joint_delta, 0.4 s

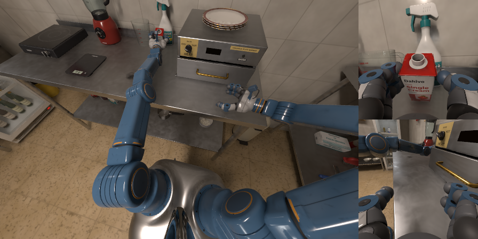R joints 39 25 26 122 69 53 -53, 457 -98 88, 33 92 -21, 94 -34 0, 85, tips 0 -55 116, 15 53 117, -15 53 117. L joints 15 78 10 22 -17 -21 77, 867 361 107, 97 20 13, 21 -98 -2, 48, tips 0 37 116, 16 -34 117, -15 -34 117. Torso joints 75. Camera 47 17 494, 51 13 -85, 25 -97 0

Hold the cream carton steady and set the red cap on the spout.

R500500500500500500500501t500499500i500500500m500500500 L500506500495496498504485t500491498i499508498m500507498
